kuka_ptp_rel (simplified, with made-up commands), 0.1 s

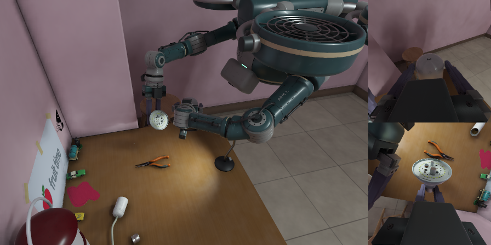R joints 72 4 -64 50 70 -77 -65, 473 3 90, 16 33 -93, 95 19 23, 20. L joints 60 28 -75 73 130 -67 -86, 320 -35 111, -32 -84 -43, -94 35 1, 80. Torso joints 484. Camera 537 726 678, -19 -74 -64, -97 25 0

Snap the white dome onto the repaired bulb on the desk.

R: GRIP(0.2)
